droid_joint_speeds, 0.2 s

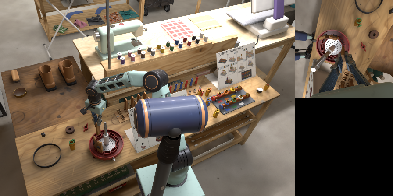R joints -4 40 41 95 -31 57 -79, 470 284 202, 0 0 -100, 71 70 0, 11. Torso joints 377. Base. Camera -443 394 1378, 63 -28 -72, -33 -94 8

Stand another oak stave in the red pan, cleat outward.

[-0.10, 0.12, 0.19, 0.10, -0.22, -0.03, -0.66, 1.00, 0.000, 0.000, 0.000, 0.00]
